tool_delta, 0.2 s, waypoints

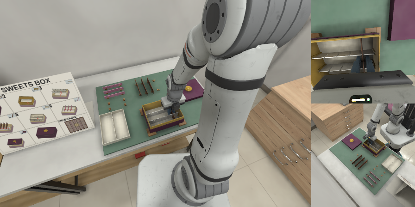R 85 610 396, 0 100 0, 94 1 34, 15. Camera 651, 0 80 59, 100 0 0

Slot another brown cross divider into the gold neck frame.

R500500500500500500500
